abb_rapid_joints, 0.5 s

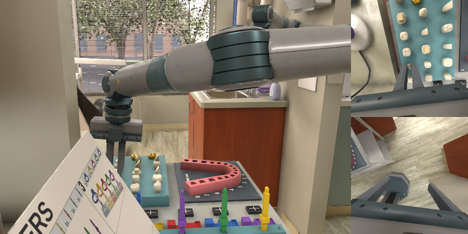R joints 100 47 -82 125 -76 98 -101, 476 -213 228, 0 0 -100, 0 -100 0, 128. L joints 86 50 -99 72 86 -74 -37, 713 468 20, 9 5 -99, -86 -49 -10, 13. Torso joints 750. Base. Camera 246 1055 374, 42 -87 -24, -90 -44 0
T_ROB_R: MoveAbsJ [99.6,47.5,-82.2,125.2,-76.1,98.3,-100.8], vmax, fine, tool0;
T_ROB_R: g_MoveTo 128.0;
T_ROB_L: MoveAbsJ [86.0,50.3,-98.7,72.2,86.5,-74.0,-37.2], vmax, fine, tool0;
T_ROB_L: g_MoveTo 13.1;
Set_torso [749.9];
Set_base [0.0,0.0,0.0];

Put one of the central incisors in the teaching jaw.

T_ROB_R: MoveAbsJ [99.5,47.5,-82.2,125.3,-76.2,98.2,-100.7], vmax, fine, tool0;
T_ROB_L: MoveAbsJ [90.3,51.9,-98.8,76.4,87.6,-77.8,-35.7], vmax, fine, tool0;
T_ROB_L: g_MoveTo 12.1;
Set_torso [751.4];
